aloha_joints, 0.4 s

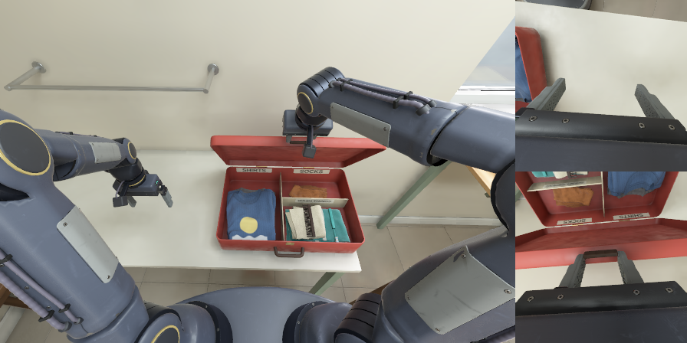R joints -38 17 -16 96 -30 53 36, 510 -118 416, 46 -1 -89, 2 100 0, 50. L joints -14 23 -37 107 -7 48 -16, 411 340 231, 0 0 -100, 1 100 0, 108. Torso joints 592. Base. Head 0 50. Camera 49 0 821, 64 0 -77, 0 -100 0
[-0.236, 0.404, -0.639, 1.864, -0.123, 0.831, -0.281, 0.98, -0.669, 0.295, -0.277, 1.669, -0.523, 0.927, 0.620, 0.45, 0.592, 0.000, 0.000, 0.000, 0.000, 0.874]

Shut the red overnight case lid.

[-0.234, 0.408, -0.637, 1.858, -0.120, 0.834, -0.281, 0.98, -0.656, 0.317, -0.277, 1.663, -0.513, 0.915, 0.612, 0.39, 0.591, 0.000, 0.000, 0.000, -0.003, 0.872]
